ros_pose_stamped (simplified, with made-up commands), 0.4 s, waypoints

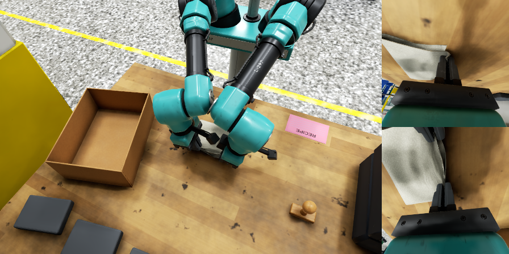R 816 34 20, -7 27 -96, 100 1 -7, 3. L 817 140 20, -6 -28 -96, 100 0 -6, 4. Camera 1165 209 671, -51 -27 -82, -39 92 -5
right_pose: {position: {x: 0.8157, y: 0.0341, z: 0.0199}, orientation: {x: -0.701, y: -0.699, z: -0.071, w: 0.122}}
right_gripper: {position: 0.0034}
left_pose: {position: {x: 0.8172, y: 0.1403, z: 0.0200}, orientation: {x: 0.696, y: 0.704, z: -0.120, w: 0.077}}
left_gripper: {position: 0.0038}

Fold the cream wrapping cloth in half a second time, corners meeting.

right_pose: {position: {x: 0.8008, y: 0.0350, z: 0.0452}, orientation: {x: -0.700, y: -0.701, z: -0.083, w: 0.108}}
right_gripper: {position: 0.0000}
left_pose: {position: {x: 0.8020, y: 0.1410, z: 0.0471}, orientation: {x: 0.698, y: 0.702, z: -0.108, w: 0.091}}
left_gripper: {position: 0.0051}
